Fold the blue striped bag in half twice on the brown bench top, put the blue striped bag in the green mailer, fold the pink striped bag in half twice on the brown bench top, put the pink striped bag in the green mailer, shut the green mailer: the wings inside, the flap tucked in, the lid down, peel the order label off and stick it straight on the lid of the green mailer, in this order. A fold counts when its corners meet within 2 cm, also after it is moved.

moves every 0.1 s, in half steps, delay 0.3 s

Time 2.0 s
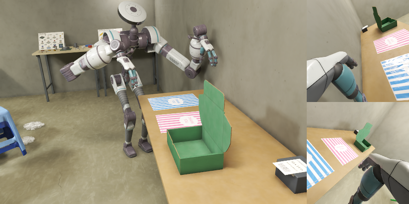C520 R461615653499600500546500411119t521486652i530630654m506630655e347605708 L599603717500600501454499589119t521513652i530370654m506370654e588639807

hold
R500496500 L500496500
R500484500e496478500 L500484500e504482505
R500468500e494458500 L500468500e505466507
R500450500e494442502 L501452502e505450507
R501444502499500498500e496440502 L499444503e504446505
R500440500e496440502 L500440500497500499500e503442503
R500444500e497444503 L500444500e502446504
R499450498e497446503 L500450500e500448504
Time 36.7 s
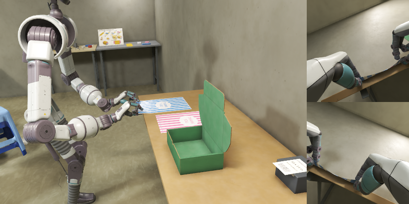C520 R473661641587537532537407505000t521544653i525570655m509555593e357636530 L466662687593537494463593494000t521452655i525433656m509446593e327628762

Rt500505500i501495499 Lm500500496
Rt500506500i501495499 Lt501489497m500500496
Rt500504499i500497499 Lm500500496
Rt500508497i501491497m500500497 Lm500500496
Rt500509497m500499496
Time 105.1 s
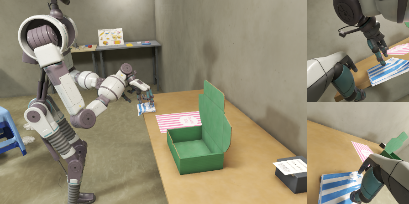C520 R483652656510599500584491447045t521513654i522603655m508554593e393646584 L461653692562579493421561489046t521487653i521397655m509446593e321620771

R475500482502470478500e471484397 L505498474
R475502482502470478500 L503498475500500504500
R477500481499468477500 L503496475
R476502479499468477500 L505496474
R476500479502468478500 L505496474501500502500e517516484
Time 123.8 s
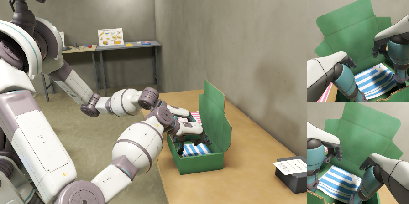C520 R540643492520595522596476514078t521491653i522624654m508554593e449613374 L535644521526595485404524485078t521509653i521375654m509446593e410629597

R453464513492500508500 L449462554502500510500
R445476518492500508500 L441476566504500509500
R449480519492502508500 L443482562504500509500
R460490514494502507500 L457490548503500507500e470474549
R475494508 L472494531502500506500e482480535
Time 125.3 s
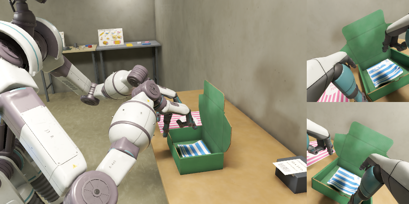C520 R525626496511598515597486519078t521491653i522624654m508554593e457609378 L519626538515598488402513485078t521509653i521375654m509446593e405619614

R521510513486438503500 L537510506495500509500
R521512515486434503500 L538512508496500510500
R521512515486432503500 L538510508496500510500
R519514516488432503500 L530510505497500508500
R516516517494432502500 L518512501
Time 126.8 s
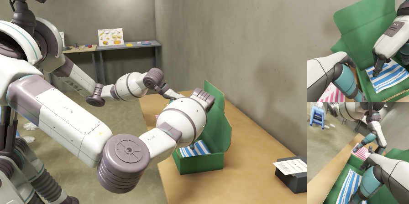C520 R535646505500600501487499599078t521491653i522624654m508554593e477592388 L531636539504599483401502485078t521509653i521375654m509446593e413619609

hold
hold
hold
R500510500 L503506501499500503500
R500518500e500502500 L505510502
R498526501e498504501 L506512504
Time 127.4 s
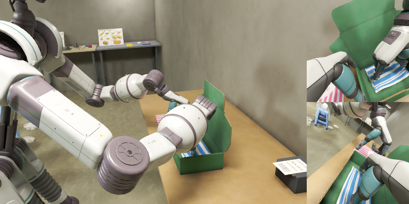C520 R535649505500600501486499599078t521491653i522624654m508554593e477593390 L531637539504598483401502485078t521509653i521375654m509446593e413619609

R500526500 L506510504501500502500
R500526500 L506510504
R497528499 L505514502
R497526499 L503514501
R500522500 L500512500
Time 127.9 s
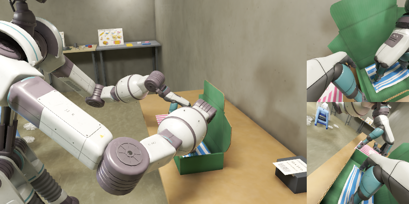C520 R535655505500600501486499599078t521491653i522624654m508554593e476595390 L532639540503599483401500485078t521509653i521375654m509446593e414620608

R500514500 Lt500499500
hold
Lt500498500i501501500
hold
hold
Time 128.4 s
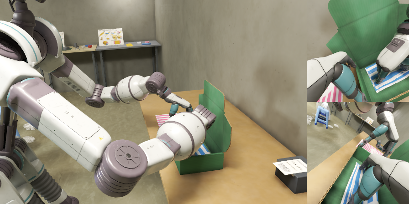C520 R535660505500600501486499599078t521491653i522624654m508554593e475596391 L532641540502599483401500485079t521510653i521375654m509446593e414620608

Lt500497501
hold
R504500500
Li500503501
Lt499497501i500505501
Lt499496501i500507502
Li500508502
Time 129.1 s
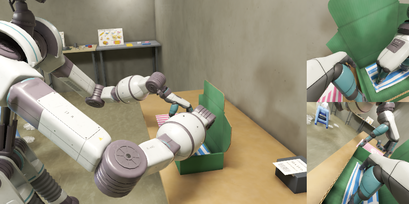C520 R535660505500600501486499599078t521491653i522624654m508554593e475596391 L532641540502599483401499485079t522510653i522375654m509446593e414620608

Li500509502
R500502500t501501499 L500510500500500500500i501510502
R500506500 Li501510502
Rt500500499 Li501511502
Rt500500501 Lt499495501i501511502
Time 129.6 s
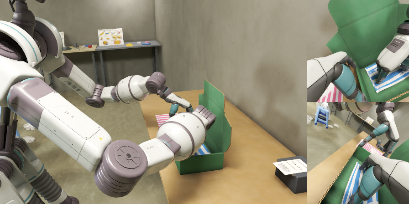C520 R535660505500600501486499599078t521491653i522624654m508554593e475596391 L533641540502599483401500485078t522510653i521378654m509446593e414620608

R503504501 Li500511502
Li500511502
L499512498i500510502
Lt500496501
L499510498
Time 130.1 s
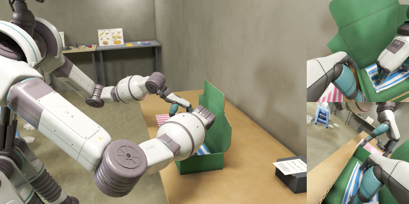C520 R535660505500600501486499599078t521491653i522624654m508554593e475597391 L533640540503598483401501485074t521509653i522383656m509446593e413620608

R502506499500500500500 L500508500
Lt500497501i501507501
hold
L499508498i500504501
Rt499500500 Li500504500
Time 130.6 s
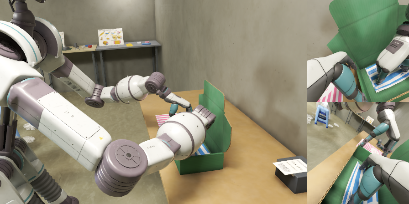C520 R535660505500600500486500599078t522492653i522624654m508554593e476596391 L533640540503598483401501485071t521507653i522386657m509446593e413620608

Lt500499500i500503500
Li500501500
R502506499500500500500 Li500501500
R502508499 Lt501500500
hold
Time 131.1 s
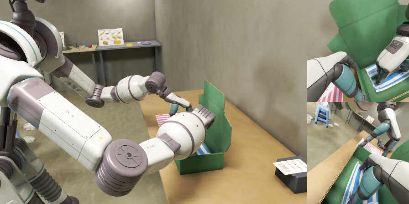C520 R535660505500600500486500599078t522491653i522624654m508554593e476596391 L533640540503598483401501485071t521507654i522386656m509446593e413620608

R501506497500500500500 Lt501501500i500501500
hold
Rt500500499
R502506499 Lt501501500
R504506500
R509506501 L500510500i501501500
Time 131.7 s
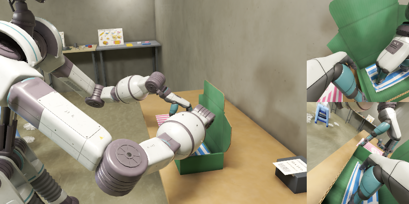C520 R535660505500600499486501599078t521492653i522625654m508554593e476596391 L532640540503598483401501485072t521508654i522385656m509446593e413620608

R513506501i499499500 Lt501502499
R516504502
R512504504
Rt499500501 Li500502501
R504504500i500498501
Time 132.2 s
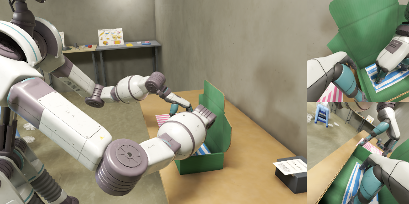C520 R536660505500600499486501599079t522491652i521625654m508554593e476596393 L532640540503598483401501485072t522508653i522385656m509446593e413620608

Rt499501501 Lt500501500i500503501
hold
L502510499i500502500
R502498499500498500500 Li500501500
R500486500500496500500t500501500
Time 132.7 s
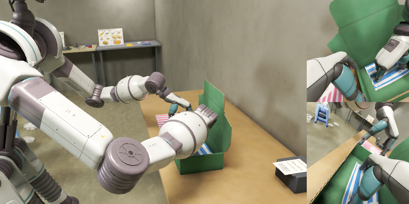C520 R538660505500600499486501599078t521491653i521624654m508554593e477596393 L532640540504598483401501485073t522509653i522385657m509446593e413620608

R494476500500496500500i500501500 Lt499500500i499500500
R482470499500496500500
R468482496t500499500 Li499499499
R460494493i500501500 Lt500499500i500498499
R465512495i500501500e489502479
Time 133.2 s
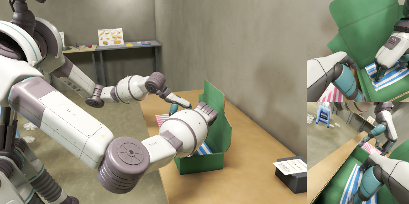C520 R536656505501600499483501599076t521492653i521623655m508554593e477595392 L533640540504598483401501485073t521510653i522386657m509446593e413620608

R480522498
R493528499
R500528500 Li500501501
R503520501 Lt500499501i500502501
hold
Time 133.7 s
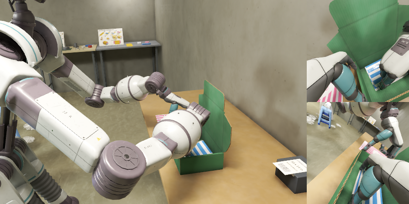C520 R529658504501600499483501599078t521491653i521624654m508554593e475595388 L532640540503598483401501485073t521509653i522384656m509446593e413620608

Li501501500
hold
Li501500500
Rt501501500
R506504500
R512504502i501500500
R514502503
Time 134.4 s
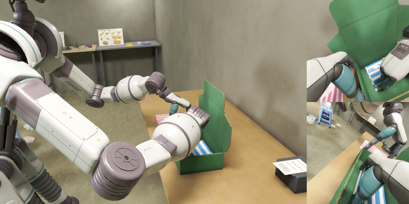C520 R529660504500600499483501599078t521491653i521625654m508554593e474597388 L533640540503598483401501485073t521509653i522385656m509446593e413620608

R514502503 Li500501500
R514504503t499501500
R512504502
Lt501500500
Ri499499500
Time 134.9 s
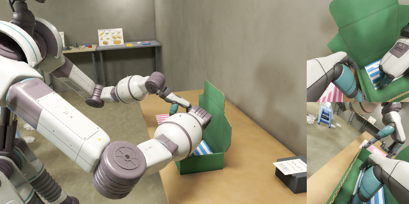C520 R531660504500600499483501599078t522491653i522625654m508554593e475596389 L533640540503598483401501485073t521508653i522385656m509446593e413620608

R503502501t498500500
hold
Li500502500
hold
R503502501
R507502501i499498500 Li500503501
R512502502i500497500 Lt500499500
R512504502i500496501 Li500504501
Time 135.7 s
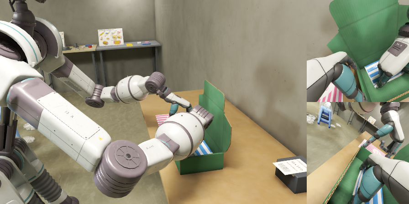C520 R532660505500600499483501599078t521491653i521624654m508554593e475596390 L533640540503598483401501485073t522509653i522385656m509446593e413620608

R509500501i501496501
R506494500i501496501
R502484499i500495501 Li500503500
R497472499t501500500i500503500 Lt500499500
R493466499i500506499 Li500502500
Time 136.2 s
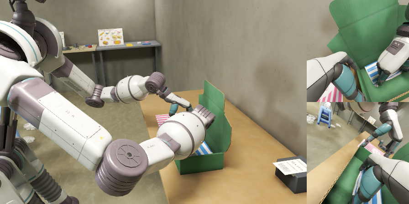C520 R534660505500600499483501599075t521491653i522619655m508554593e476596392 L533640540504598483401501485073t522509653i522386656m509446593e413620608

R491468499
R493478499i500503499
R498488501 Lt500498501i500503501
hold
Li500504501
